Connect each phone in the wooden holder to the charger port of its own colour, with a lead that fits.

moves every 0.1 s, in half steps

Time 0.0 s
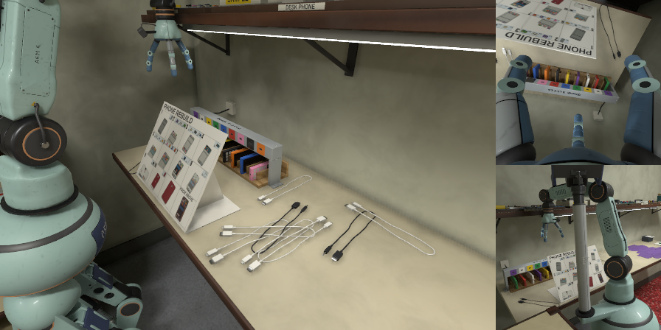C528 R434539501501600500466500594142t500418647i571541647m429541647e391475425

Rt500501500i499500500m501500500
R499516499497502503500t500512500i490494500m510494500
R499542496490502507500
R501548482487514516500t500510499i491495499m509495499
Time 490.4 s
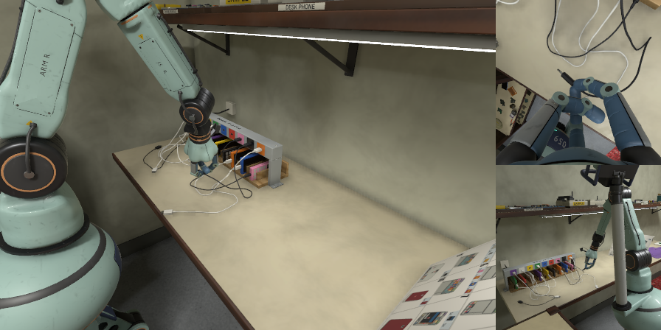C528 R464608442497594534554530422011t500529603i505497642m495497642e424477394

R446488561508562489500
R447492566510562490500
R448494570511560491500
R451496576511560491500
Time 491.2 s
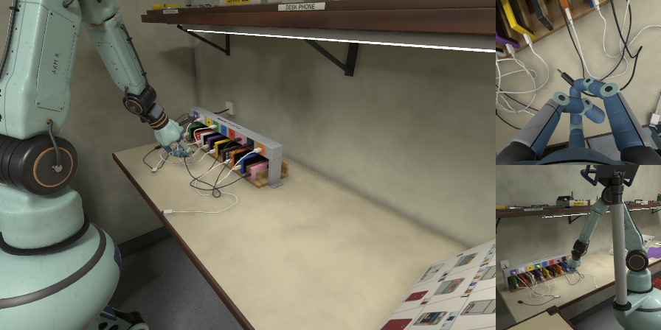C528 R447607473544585529477541412011t500529603i505497642m495497642e411480411

R514546586511554489500
R533560577508548489500
R549560562507536493500
R554550547506524494500
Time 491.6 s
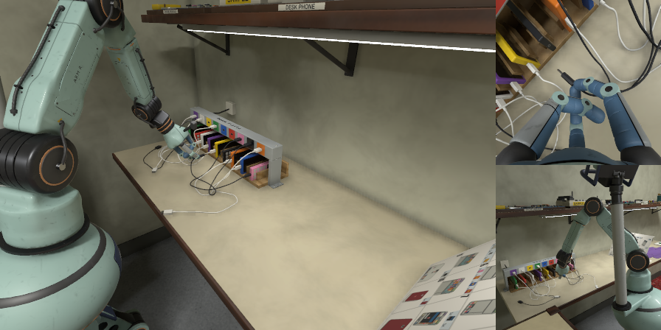C528 R451617488557581516453548426011t500529603i505497642m495497642e413494434

R551534533504514496500
R540520522504508499500
R524510512503504500500
R511504503
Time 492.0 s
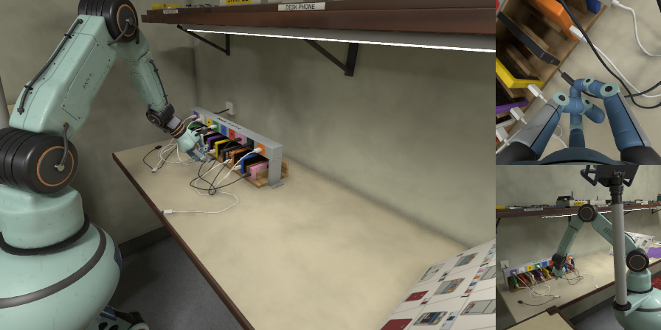C528 R461624495560579512446551433011t500529603i505497642m495497642e417501440

hold
R500500500
hold
hold
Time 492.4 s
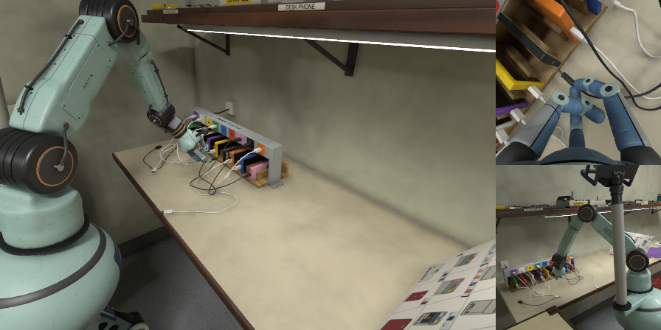C528 R461624495560579512446551433011t500529603i505497642m495497642e417502440

R506500503
R511498506499502499500
R514498508
R513500507500502500500
